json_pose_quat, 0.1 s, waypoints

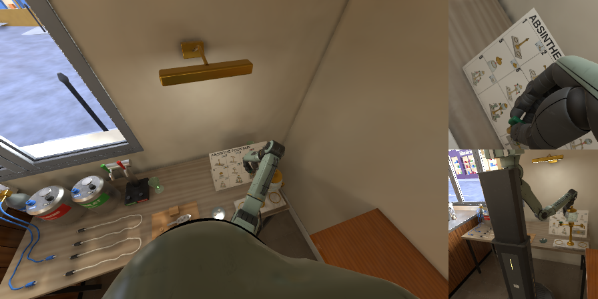R 509 -326 278, -15 -10 -98, 88 43 -18, 3, tips 19 44 148, 31 66 150, 8 66 150, -13 52 67. Base. Head -18 50. Camera 103 -24 1042, 61 -20 -77, -31 -95 0
{"arm": {"position": [0.509, -0.326, 0.278], "rotation": [0.037, -0.525, -0.846, 0.082], "gripper": 0.003, "thumb": [0.019, 0.044, 0.148], "index": [0.031, 0.066, 0.150], "middle": [0.008, 0.066, 0.150], "ring": [-0.013, 0.052, 0.067]}, "base": [0.000, 0.000, 0.000], "head": [-0.316, 0.872]}

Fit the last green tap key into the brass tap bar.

{"arm": {"position": [0.505, -0.378, 0.293], "rotation": [0.035, -0.566, -0.820, 0.084], "gripper": 0.000, "thumb": [0.021, 0.060, 0.143], "index": [0.029, 0.058, 0.147], "middle": [0.007, 0.058, 0.146]}, "head": [-0.328, 0.884]}
